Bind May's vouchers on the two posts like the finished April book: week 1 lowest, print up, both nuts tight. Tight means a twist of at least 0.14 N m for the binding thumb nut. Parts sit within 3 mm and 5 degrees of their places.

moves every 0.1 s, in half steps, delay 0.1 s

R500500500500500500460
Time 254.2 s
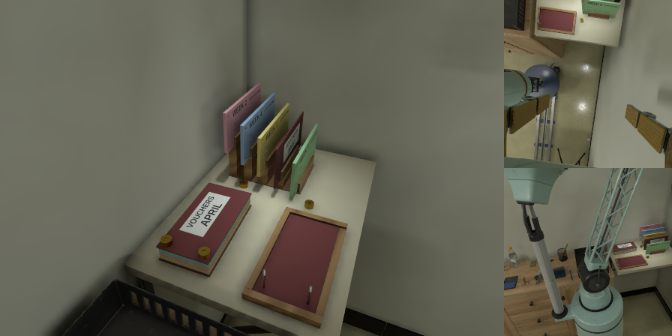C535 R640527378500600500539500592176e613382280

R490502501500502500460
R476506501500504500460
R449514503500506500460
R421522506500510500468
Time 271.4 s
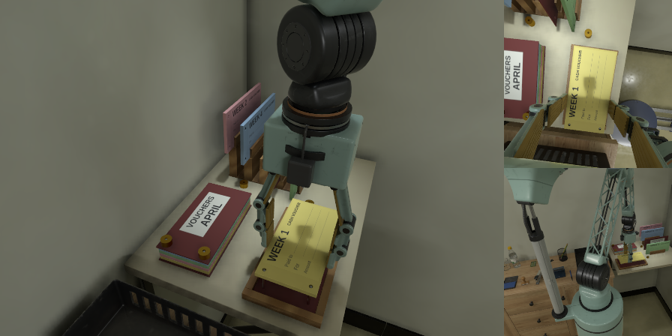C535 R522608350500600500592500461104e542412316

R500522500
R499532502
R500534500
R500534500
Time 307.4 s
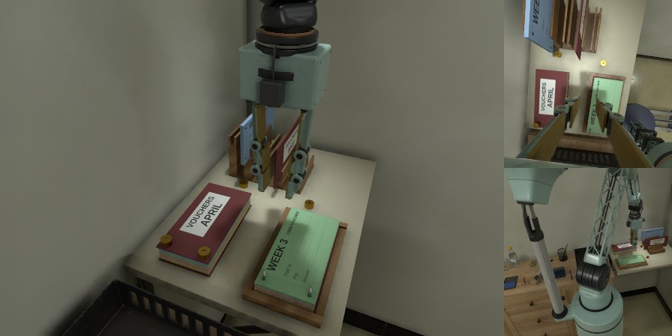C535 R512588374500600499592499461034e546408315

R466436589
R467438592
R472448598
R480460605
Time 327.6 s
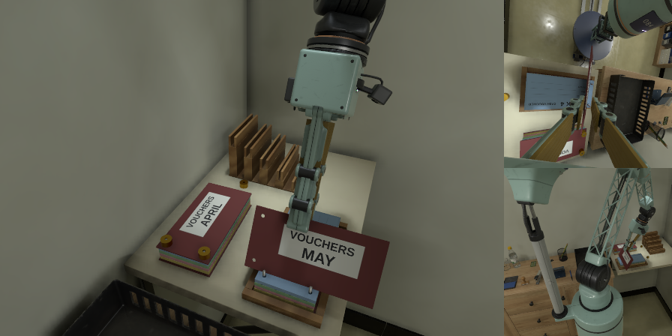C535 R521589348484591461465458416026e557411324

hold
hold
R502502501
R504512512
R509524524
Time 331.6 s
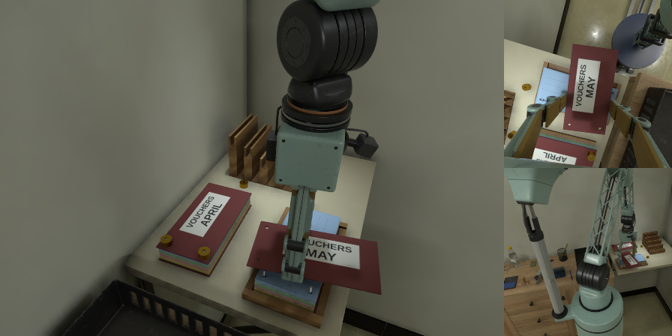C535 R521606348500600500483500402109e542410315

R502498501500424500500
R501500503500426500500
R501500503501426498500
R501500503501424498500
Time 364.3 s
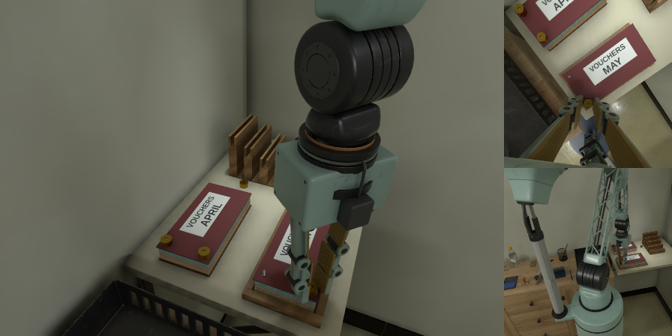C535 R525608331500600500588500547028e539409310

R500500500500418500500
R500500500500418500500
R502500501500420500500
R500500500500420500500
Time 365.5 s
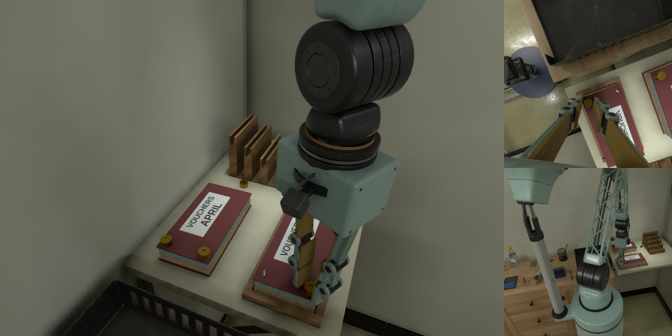C535 R525608331500600500432500573028e539409310

R499500502500420500500
R499500502500420500500
R500500500500418500484
R500500500500440500500
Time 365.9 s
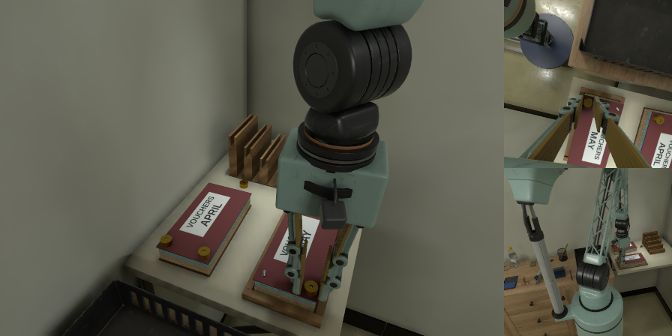C535 R525608331500600500402500521028e539409310

R500500500500474500500
R500500500500494500500
hold
hold
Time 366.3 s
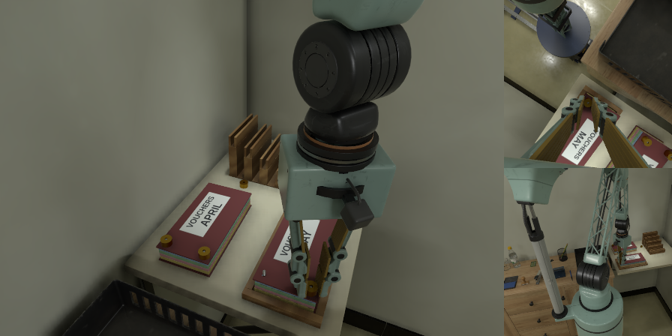C535 R525608331500600500400500493020e539409310

R500500500500534500500
R500500500500568500500
R501500498500582500500
R501500498500582500500
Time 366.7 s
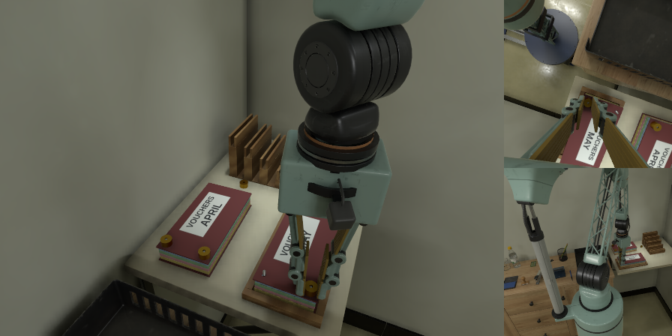C535 R525608331500600500403500526020e539409310

R501500498500582500500
R500500500500580500500
R500500500500580500500
R500500500500582500500
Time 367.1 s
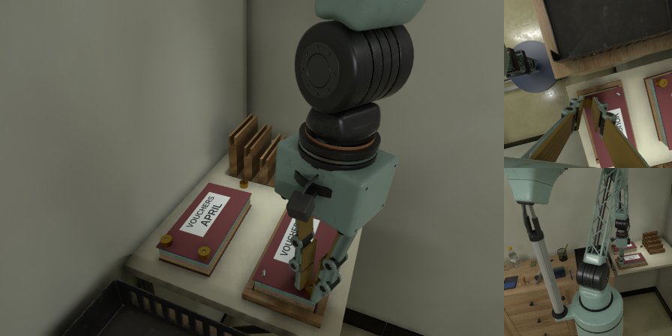C535 R525608331500600500435500576020e539409311

R500500500500582500500
R500500500500580500500
R500500500500580500500
R500500500500582500500
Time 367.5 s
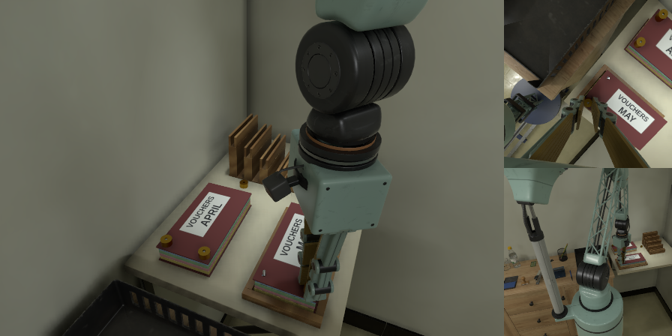C535 R525609331500600500491500600020e539409310

R500500500500582500500
R500500500500582500500
R500500500500580500500
R500500500500580500500
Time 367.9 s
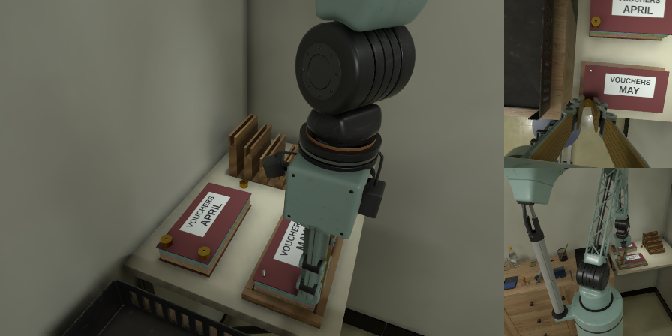C535 R525609331500600500550500587020e539409310

R500500500500580500500
R500500500500582500500
R500500500500582500500
R499500502500582500500
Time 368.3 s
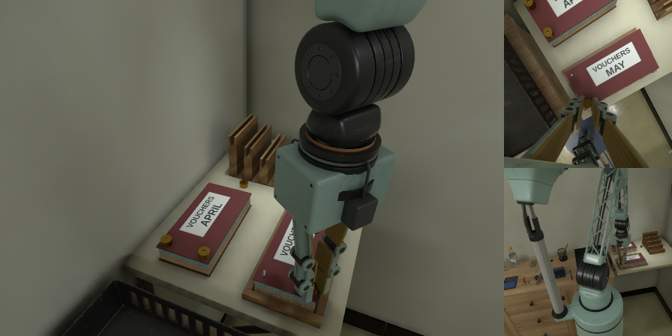C535 R525609331500600500591500542020e539409310

R499500502500580500500
R499500502500580500500
R500500500500582500500
R500500500500582500500
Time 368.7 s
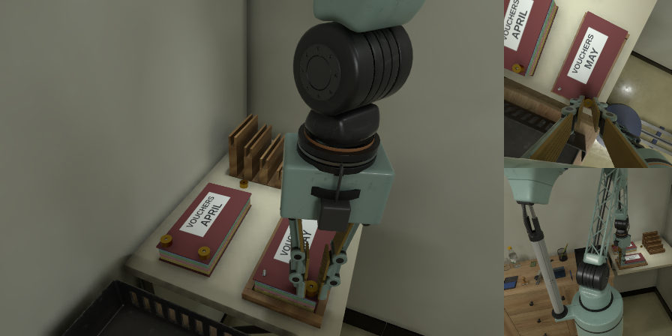C535 R525609331500600500599500483020e539409310

R500500500500582500500
R500500500500580500500
R500500500500580500500
R500500500500580500500
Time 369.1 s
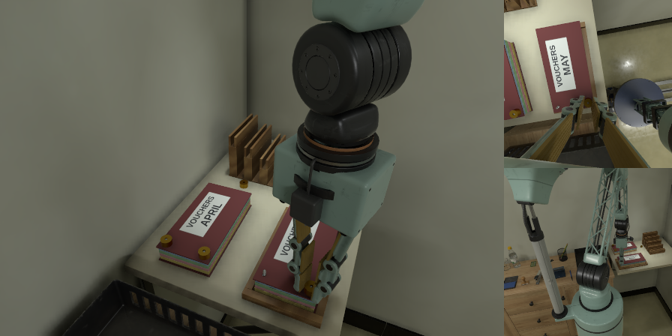C535 R525609331500600500571500430020e539409310

R500500500500582500500
R500500500500582500500
R500500500500582500500
R500500500500582500500
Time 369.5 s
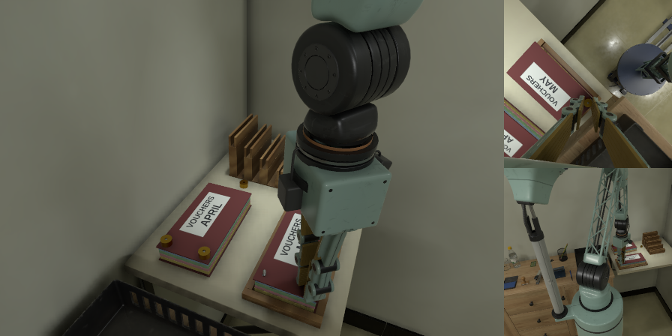C535 R524609331500600500518500402020e539409310

R500500500500580500500
R500500500500580500500
R500500500500582500500
R500500500500582500510
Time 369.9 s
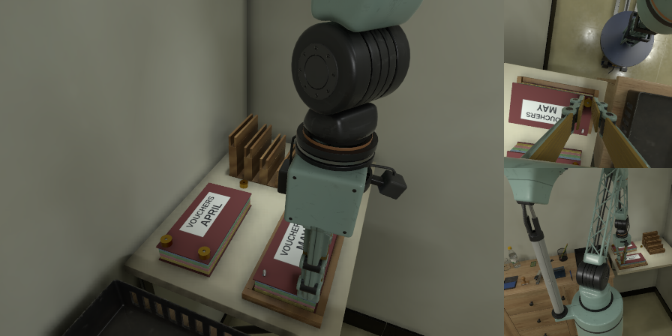C535 R525609331500600500458500409020e539409310

R500500500500560500508
R500500500500526500500
hold
R500500500500500500500
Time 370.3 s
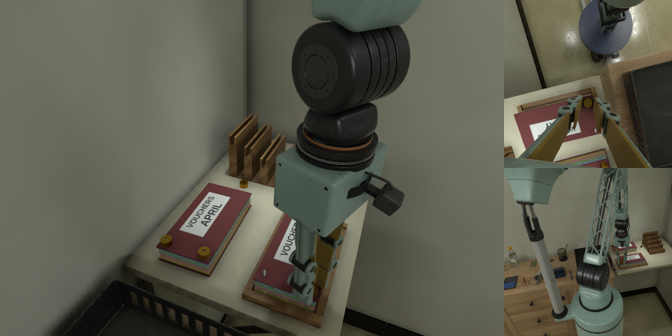C535 R525609331500600500430500429030e539409310

hold
hold
hold
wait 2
R500500500500466500500
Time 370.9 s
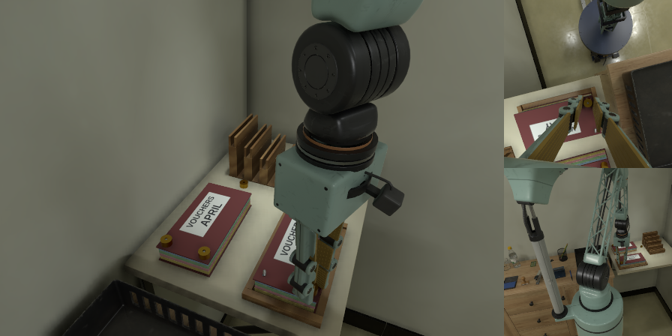C535 R525609331500600500430500429028e539409310

R500500500500430500500
R500500500500418500500
R499500497500418500500
R499500497500416500500
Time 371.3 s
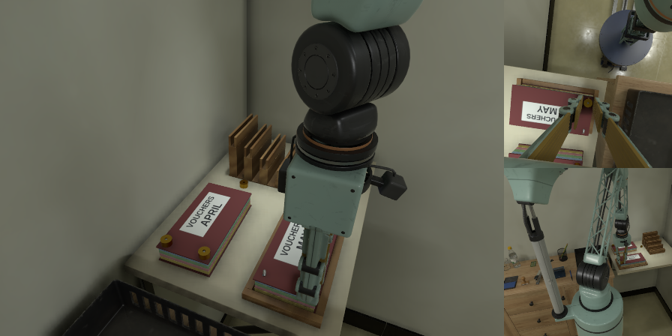C535 R525609331500600500470500404028e539409310

R500500500500418500500
R500500500500418500500
R500500500500418500500
R500500500500418500500
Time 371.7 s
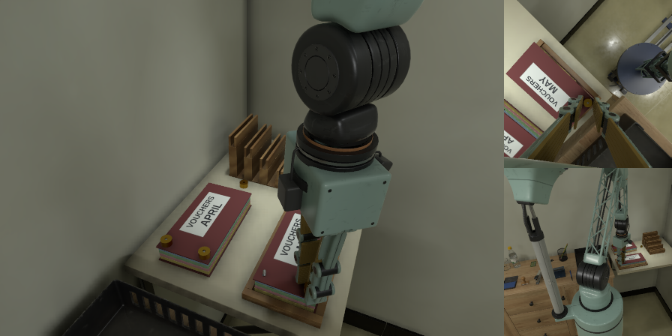C535 R524609331500600500532500405028e538409310

R500500500500418500500
R500500500500418500500
R500500500500416500500
R502500501500418500500
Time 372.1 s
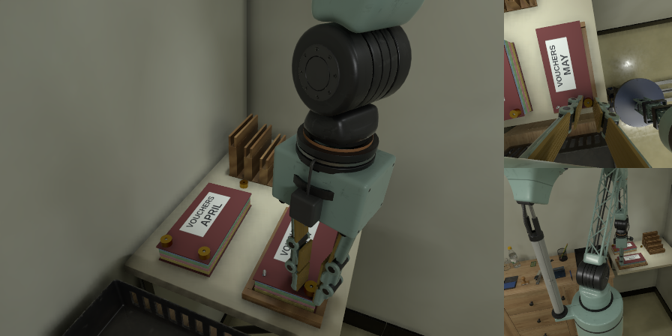C535 R524609331500600500581500441028e538409310

R501500498500418500500
R501500498500418500500
R500500500500418500500
R501500503500418500500
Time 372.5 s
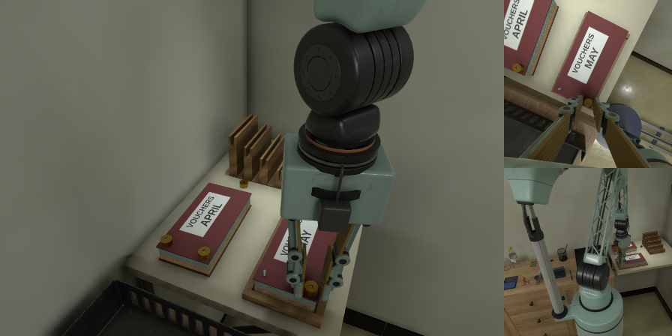C535 R525609331500600500600500499028e539409310

R502500501500418500500
R500500500500418500500
R500500500500418500500
R500500500500418500500
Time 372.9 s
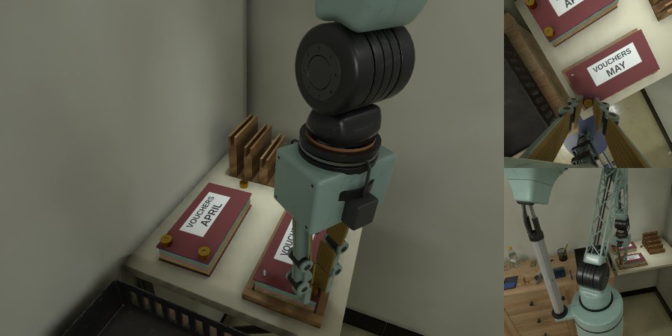C535 R525609331500600500582500557028e539409310

R500500500500416500500
R500500500500416500500
R502500501501418498500
R502500501501418498500
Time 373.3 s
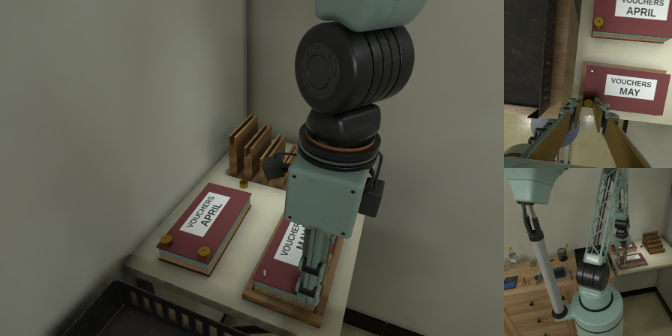C535 R525609331500600500533500594028e539409310

R500500500500418500500
R499500502500418500500
R499500502500418500500
R500500500500418500500
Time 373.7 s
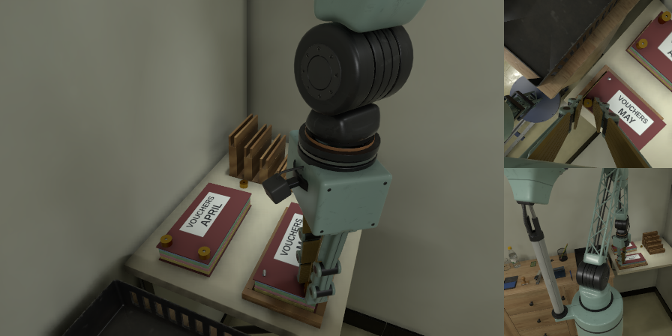C535 R525609331500600500472500596028e539409310

R500500500500418500500
R500500500500428500484
R500500500500458500500
hold
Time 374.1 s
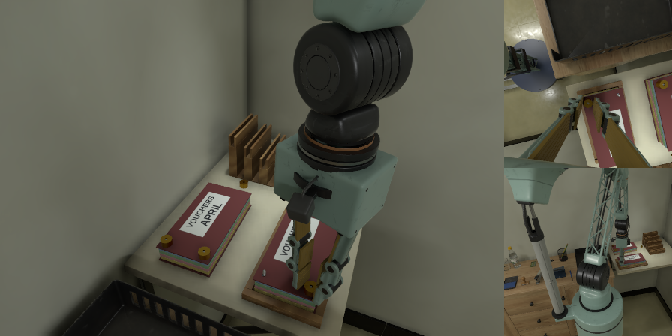C535 R525609331500600500426500567025e539409310

hold
hold
hold
R500500500500536500500
R500500500500570500500
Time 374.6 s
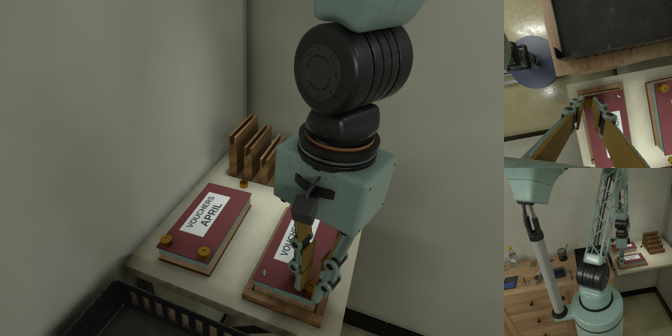C535 R525609331500600500425500566020e539409311

R500500500500582500500
R500500500500580500500
R500500500500582500500
R501500498500582500500
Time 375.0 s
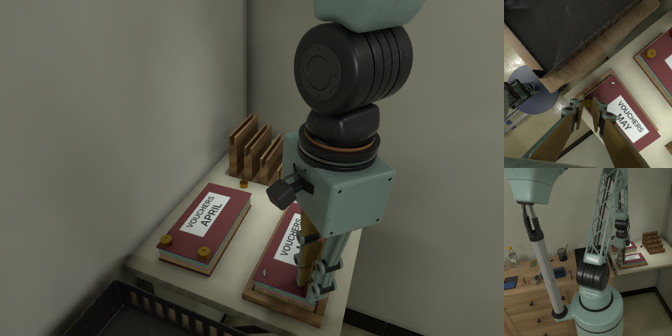C535 R525609331500600500471500596020e539409311

R501500498500582500500
R501500498500582500500
R498500499500582500500
R498500499500582500500
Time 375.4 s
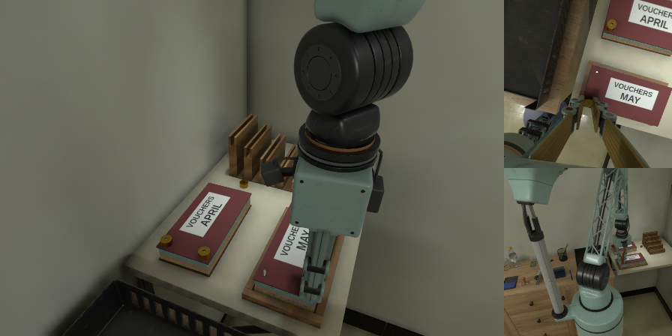C535 R525609331500600500532500595020e539409310

R498500499500582500500
R500500500500582500500
R500500500500582500500
R500500500500582500500
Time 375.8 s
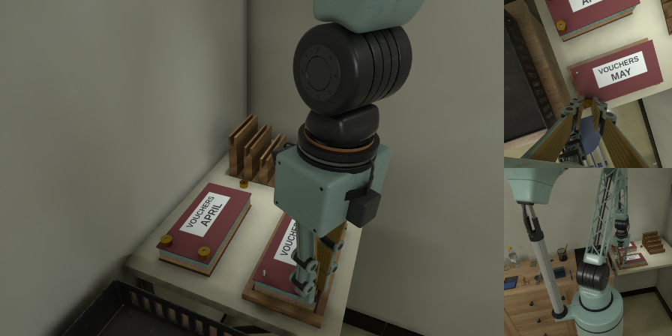C535 R525609331500600500581500558020e539409310

R498500499500582500500
R498500499500582500500
R500500500500582500500
R500500500500582500500
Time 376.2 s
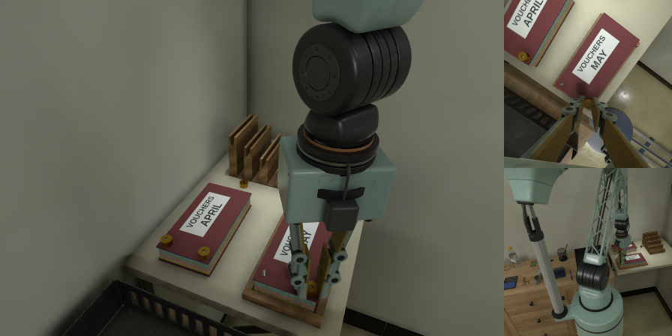C535 R525609331500600500600500501020e539409310

R500500500500582500500
R500500500500582500500
R500500500500584500500
R500500500500584500500
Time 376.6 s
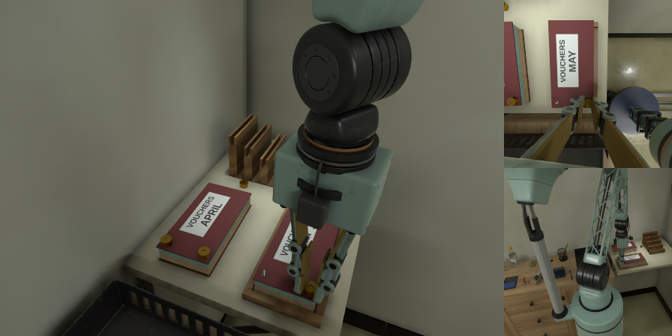C535 R525609331500600500582500443020e539409310

R500500500500582500500
R500500500500582500500
R500500500500582500500
R500500500500584500500
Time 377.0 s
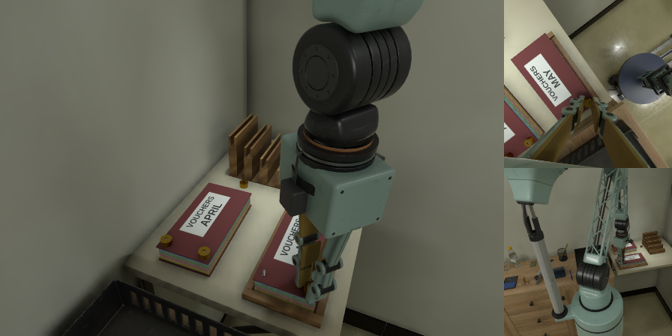C535 R525609331500600500533500406020e539409310

R500500500500584500500
R500500500500578500500
R500500500500550500500
hold
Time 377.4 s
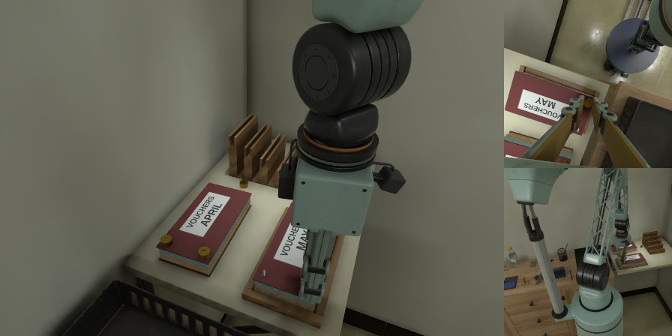C535 R525609331500600500474500403021e539409311

hold
hold
R500500500500502500513
hold
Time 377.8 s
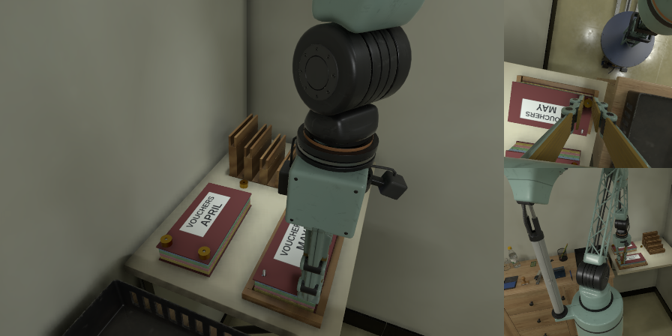C535 R525609331500600500467500406021e539409311

hold
hold
hold
hold
R499484502500498500500
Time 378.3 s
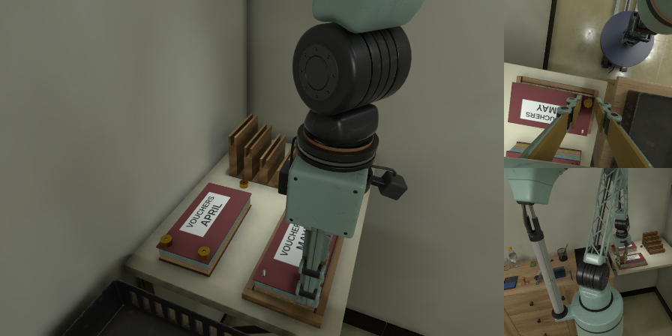C535 R525609331500600500466500406034e539409311

R496468510500494500500
R488466539500476500503
R474478576500456500503
R466490601500444500500
